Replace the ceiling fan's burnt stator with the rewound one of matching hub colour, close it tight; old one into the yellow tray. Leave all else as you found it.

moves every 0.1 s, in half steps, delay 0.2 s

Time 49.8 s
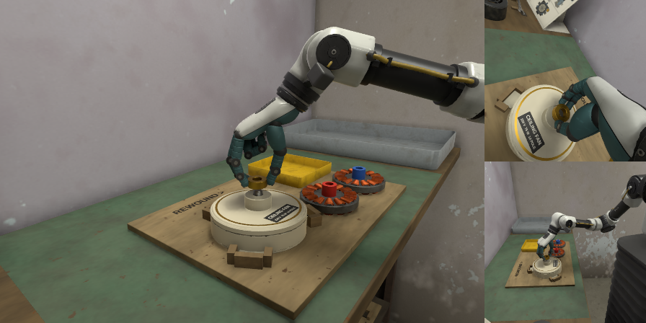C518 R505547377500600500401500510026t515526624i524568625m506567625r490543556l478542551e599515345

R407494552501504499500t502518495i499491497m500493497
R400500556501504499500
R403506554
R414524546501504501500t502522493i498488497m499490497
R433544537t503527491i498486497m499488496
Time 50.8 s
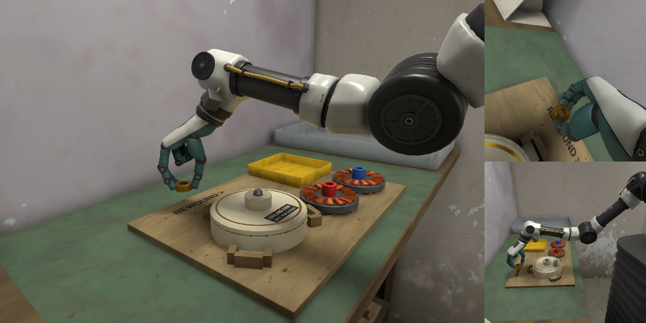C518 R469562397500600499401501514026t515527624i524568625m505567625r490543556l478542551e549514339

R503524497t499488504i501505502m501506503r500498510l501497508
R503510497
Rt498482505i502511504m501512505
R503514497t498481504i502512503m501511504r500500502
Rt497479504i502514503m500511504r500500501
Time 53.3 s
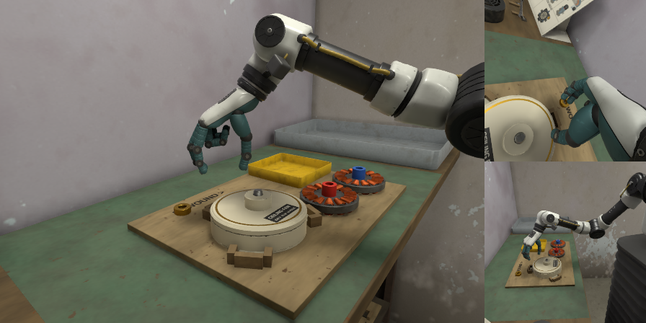C518 R496546382500600501400500491057t515511624i524583626m506583626r490540566l479539559e590515348

R525512480
R507504493499498499500
hold
R499498499
hold
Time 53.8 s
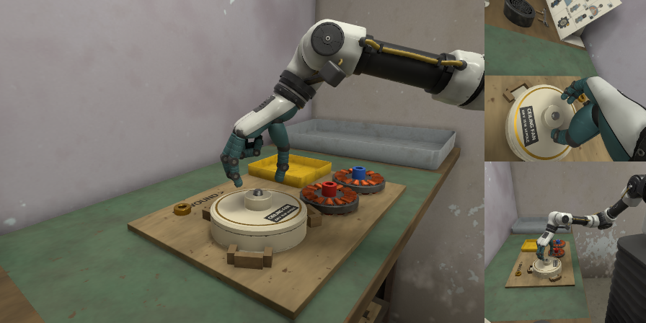C518 R506548376500600500401500485057t515511624i524583626m506583626r490540566l479539559e601511349

R500504497
R499516499
R499528499
R499532499
R499530499
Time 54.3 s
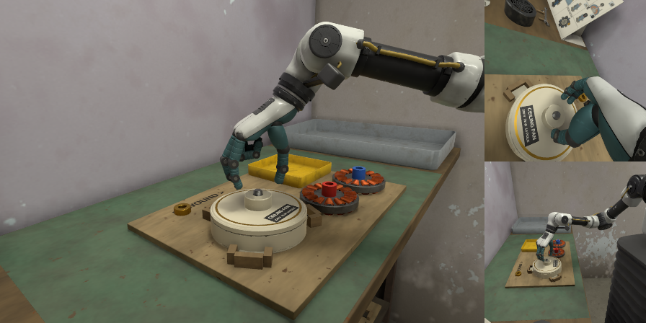C518 R506551376500600500401500485057t515511624i524583626m506583626r490540566l479539559e600513348

R500524497
R500516497
R499508499
R499502499
hold
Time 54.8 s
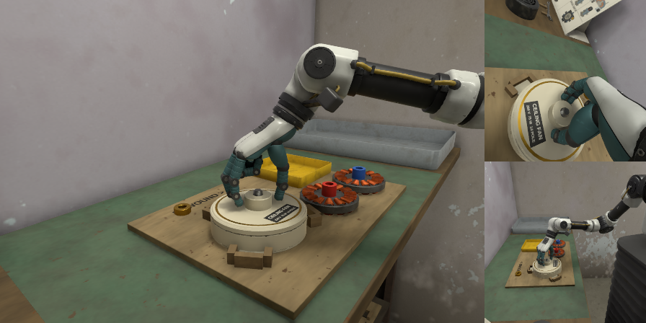C518 R506558376500600500401500485057t515511624i524583626m506583626r490540566l479539559e599516344

hold
Rt500506500i500495500m500495500
hold
Rt500506500i500495500m500495500
Rt500504500i500495500m500494500
Rt500504500i500494500m500494500
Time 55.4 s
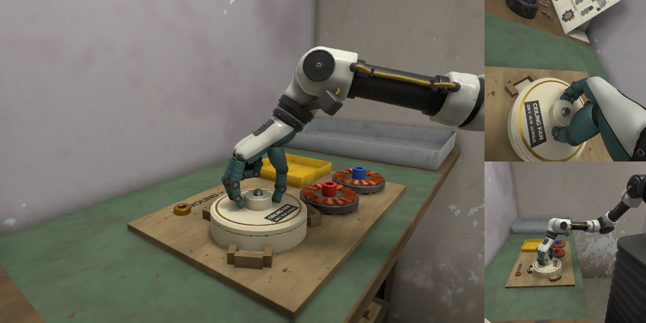C518 R506558376500600500401500485047t515516624i524578626m506578626r490540566l479539559e599516344

Rt500499500i500494500m500494500
Rt501509499i499495499m500495498r500500499
Rt502523495i498490497m500490496r500500497l500501498
R500498497t503536490i498485496m499486494l501500497
Rt503534490i498484496m499485495r500500497l501501497
Rt503534490i498482496m500484495r500500497l501501498
Rr500500497l500500498
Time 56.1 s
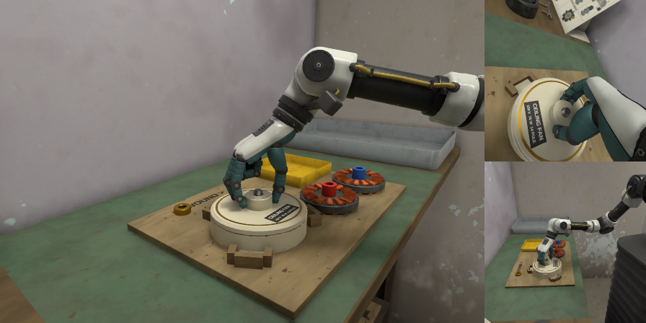C518 R506558376500600500401500485040t515519624i524574625m506574625r490540563l479539557e599516344

Rr500500497l500500498
hold
Rr500501497l500501498
hold
hold
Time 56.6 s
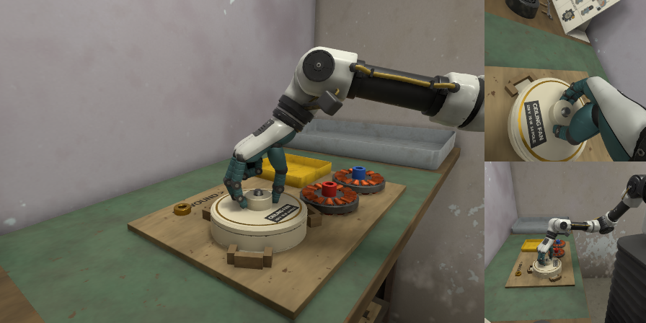C518 R506558376500600500401500485040t515519624i524574625m506574625r490541559l479540554e599516344

Rt504534489r499501498l500501498
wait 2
R499490499
R499480499
R499462499
R497446497
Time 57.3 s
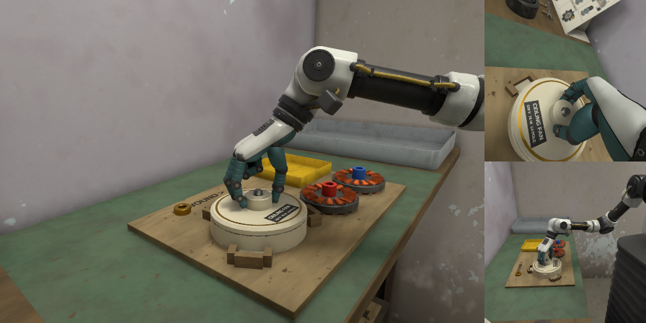C518 R506557376500600500401500485040t515519624i524574625m506574625r490542556l478542551e599516345

R493436493
R484440488
R459454478
R434470466
R413482455
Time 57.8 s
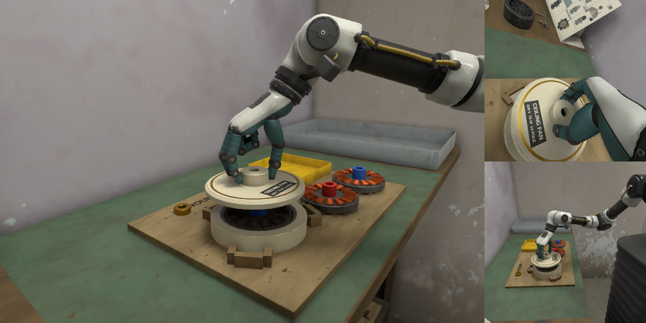C518 R502545374500600500401500485040t515519624i524574625m506574625r490542556l478542551e596514348

R403488450
R401492447
R403494447
R405496446
R408498449
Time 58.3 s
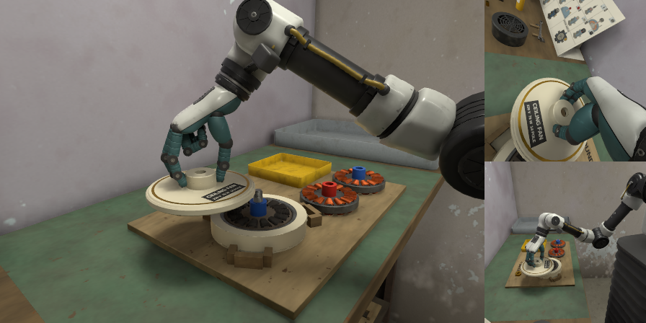C518 R477543362500600500401500485040t515519624i524574625m506574625r490542556l478542551e561526328

R408506449
R409518450
R420538457
R432554461
R457572474
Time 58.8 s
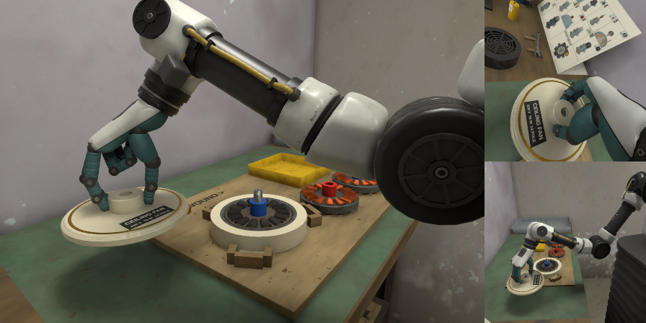C518 R454549349501600500401501485040t515519624i524574625m506574625r490542556l478542551e539521312

R479576486
R496568496
R501550499
R503530500
R503518497
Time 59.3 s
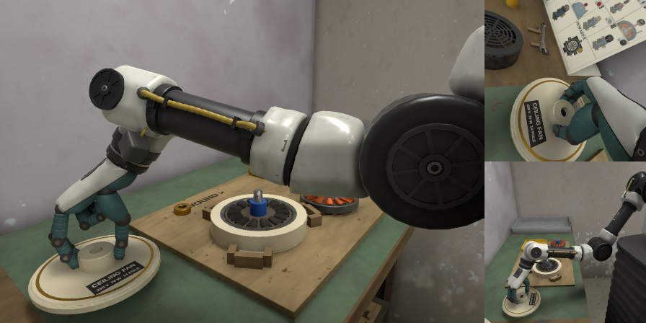C518 R447567346501600500401501485040t515519624i524574625m506574625r490542556l478542551e537521308

R501506499
hold
R501496499
hold
hold
